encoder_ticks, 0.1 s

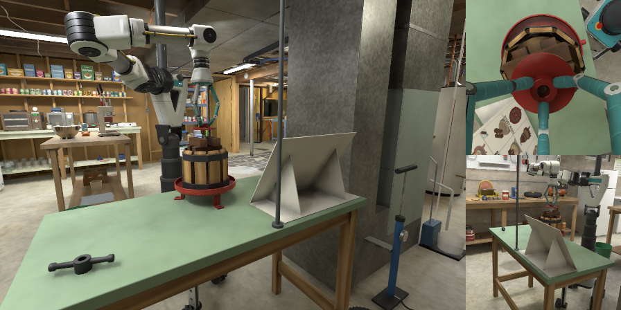R joints 117 69 -106 120 -77 93 134, 385 -259 309, -1 1 -100, -11 99 1, 29, tips 0 -21 198, 18 10 199, -18 11 199. Torso joints 383. Base. Camera 865 -1029 342, -41 89 -18, 91 42 -1
3383,2830,842,3408,1167,3103,3570,29,0,-21,198,18,10,199,-18,11,199,383,0,0,2048

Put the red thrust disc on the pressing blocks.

3352,2835,832,3418,1138,3073,3572,14,0,-7,194,-1,1,192,1,-1,191,383,0,0,2048
